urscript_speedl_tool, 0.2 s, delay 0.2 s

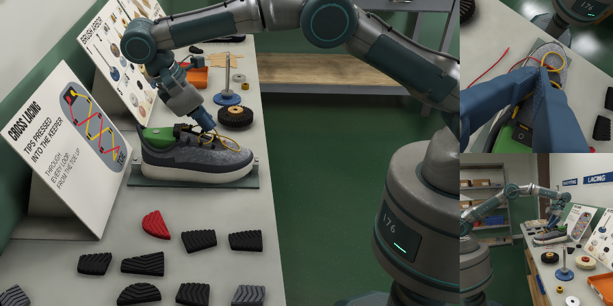R -40 527 941, 55 83 9, 26 -7 -96, 1. Base. Camera 1502, 1 54 84, 100 -2 0

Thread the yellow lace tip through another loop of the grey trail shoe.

speedl(in_tool([0.002, -0.005, 0.000, 0.45, 0.11, -0.05]), a=5)
rq_move(255)
set_base([0.000, 0.000, 0.00])
